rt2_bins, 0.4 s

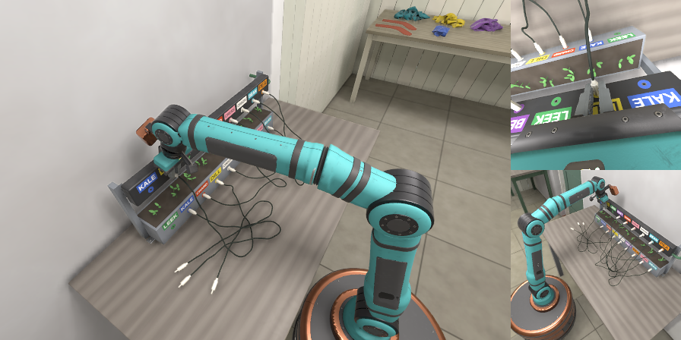R 732 326 234, 31 9 -95, -29 96 0, 12. Camera 127 497 833, 53 -45 -72, -66 -75 -2

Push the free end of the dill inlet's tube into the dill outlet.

0 126 128 129 128 128 128 189
